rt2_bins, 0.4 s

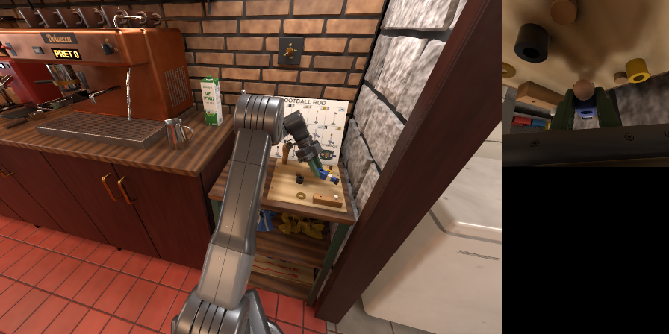R 418 -487 55, -55 -30 -78, 47 -88 0, 25. Base. Camera -85 -30 530, 77 -25 -59, -31 -95 0

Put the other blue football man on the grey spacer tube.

0 142 153 199 140 109 164 255 128 128 128
